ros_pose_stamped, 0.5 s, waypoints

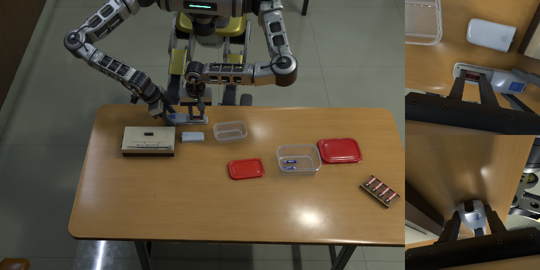R 360 -68 537, -7 47 -88, -99 -15 0, 48. L 346 20 551, 1 0 -100, 16 -99 0, 28. Base. Camera 1411 231 1755, -63 -11 -77, -16 99 -1
right_pose: {position: {x: 0.3602, y: -0.0680, z: 0.5367}, orientation: {x: -0.736, y: 0.632, z: 0.185, w: 0.159}}
right_gripper: {position: 0.0483}
left_pose: {position: {x: 0.3461, y: 0.0203, z: 0.5508}, orientation: {x: -0.997, y: -0.079, z: -0.004, w: 0.000}}
left_gripper: {position: 0.0275}
base: {forward: 0.0000, left: 0.0000, turn_left: 0.000}

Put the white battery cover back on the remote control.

right_pose: {position: {x: 0.3601, y: -0.0681, z: 0.5363}, orientation: {x: -0.737, y: 0.631, z: 0.182, w: 0.160}}
right_gripper: {position: 0.0383}
left_pose: {position: {x: 0.3620, y: 0.0222, z: 0.5800}, orientation: {x: -0.974, y: -0.226, z: -0.001, w: 0.001}}
left_gripper: {position: 0.0536}
base: {forward: -0.0002, left: 0.0000, turn_left: 0.000}
